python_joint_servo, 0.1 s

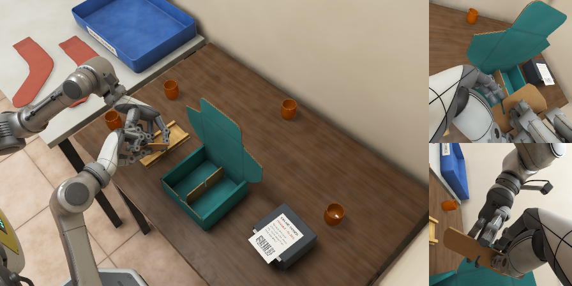R joints 3 10 -62 125 -52 -61 8, 466 15 211, 79 -20 -57, 52 72 46, 0, tips 17 43 134, 25 57 136, 7 58 135, -11 45 62. L joints 16 23 -21 125 62 -83 66, 478 32 180, -48 -75 -46, -85 27 46, 62, tips 12 -12 134, 26 -90 136, 7 -89 135, -11 -45 66. Torso joints 812. Base. Camera 258 -559 1022, 34 47 -82, 74 -67 -7
right.servo_j([0.047, 0.176, -1.080, 2.173, -0.906, -1.069, 0.139])
right.gripper.move(0.000)
right.move_thumb(0.017, 0.043, 0.134)
right.move_index(0.025, 0.057, 0.136)
right.move_middle(0.007, 0.058, 0.135)
right.move_ring(-0.011, 0.045, 0.062)
left.servo_j([0.271, 0.403, -0.368, 2.177, 1.089, -1.453, 1.161])
left.gripper.move(0.062)
left.move_thumb(0.012, -0.012, 0.134)
left.move_index(0.026, -0.090, 0.136)
left.move_middle(0.007, -0.089, 0.135)
left.move_ring(-0.011, -0.045, 0.066)
torso.move(0.812)
base.move(0.000, 0.000, 0.000)

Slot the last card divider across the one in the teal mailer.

right.move_thumb(0.018, 0.053, 0.130)
right.move_index(0.024, 0.051, 0.134)
right.move_middle(0.007, 0.055, 0.133)
right.move_ring(-0.011, 0.046, 0.061)
left.gripper.move(0.069)
left.move_thumb(0.011, -0.008, 0.134)
left.move_index(0.026, -0.094, 0.136)
left.move_middle(0.007, -0.094, 0.135)
left.move_ring(-0.011, -0.044, 0.070)
